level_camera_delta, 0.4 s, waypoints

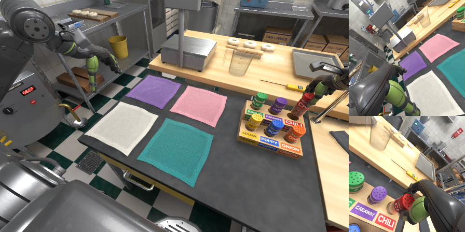R 528 391 436, 0 100 0, 44 0 90, 37, tips 15 19 124, 24 71 126, 6 71 125, -10 43 56, -22 41 51. L -225 284 419, 0 100 0, -42 0 -91, 96, tips 15 12 123, 21 -106 124, 4 -106 125, -13 -107 122, -28 -104 102. Base. Head 25 48. Camera 1412, 0 75 67, 100 0 0

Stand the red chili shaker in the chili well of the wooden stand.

R500504501500500500486t501518496i499490498m500492497r500499500l500500500 L500500500 B500500500
